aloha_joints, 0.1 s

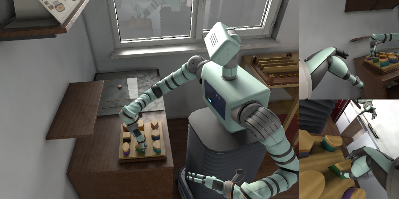R joints 52 31 -36 85 112 -100 -31, 483 -67 75, 1 1 -100, -27 96 0, 32, tips 13 17 104, 21 62 105, 4 60 105. L joints -25 19 24 136 117 -67 -8, 308 249 163, 27 -74 -62, -84 14 -53, 81, tips 13 10 103, 18 -89 104, 3 -90 105. Torso joints 202. Base. Camera 610 668 1005, -20 -75 -63, -95 30 -6
[-0.428, 0.340, 0.422, 2.368, 2.038, -1.170, -0.131, 1.00, 0.013, 0.010, 0.103, 0.018, -0.089, 0.104, 0.003, -0.090, 0.105, 0.905, 0.533, -0.626, 1.488, 1.949, -1.740, -0.538, 0.39, 0.013, 0.017, 0.104, 0.021, 0.062, 0.105, 0.004, 0.060, 0.105, 0.202, 0.000, 0.000, 0.000]

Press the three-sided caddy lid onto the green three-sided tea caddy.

[-0.424, 0.342, 0.421, 2.367, 2.034, -1.169, -0.126, 1.00, 0.013, 0.010, 0.103, 0.018, -0.089, 0.104, 0.003, -0.089, 0.105, 0.896, 0.524, -0.628, 1.470, 1.934, -1.733, -0.558, 0.20, 0.015, 0.046, 0.094, 0.017, 0.042, 0.100, 0.006, 0.046, 0.100, 0.202, 0.000, 0.000, 0.000]
